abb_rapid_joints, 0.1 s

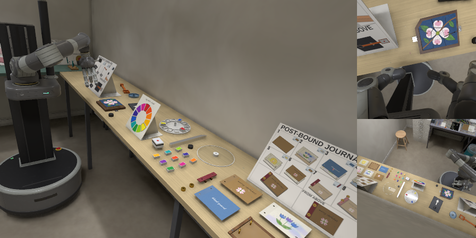R joints -11 72 112 132 -106 109 127, 103 392 166, 2 17 -98, 97 -24 -2, 49, tips 0 -37 159, 30 125 157, 0 35 161, -30 119 162. Torso joints 657. Base. Camera 1733 -56 625, -72 57 -40, 58 81 12
MoveAbsJ [-11.1,72.3,112.4,132.2,-105.7,108.5,126.5], vmax, fine, tool0;
g_MoveTo 49.1;
Set_thumb [0.0,-37.4,158.7];
Set_index [30.3,124.6,157.0];
Set_middle [0.0,35.1,160.7];
Set_ring [-30.3,119.1,162.0];
Set_torso [657.1];
Set_base [0.0,0.0,0.0];

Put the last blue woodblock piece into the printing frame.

MoveAbsJ [-12.3,72.9,114.2,135.2,-105.0,109.3,132.5], vmax, fine, tool0;
g_MoveTo 48.7;
Set_thumb [0.0,-37.5,159.1];
Set_index [30.3,124.6,156.9];
Set_middle [0.0,35.6,160.7];
Set_ring [-30.3,122.9,158.6];
Set_base [-0.1,0.0,0.0];
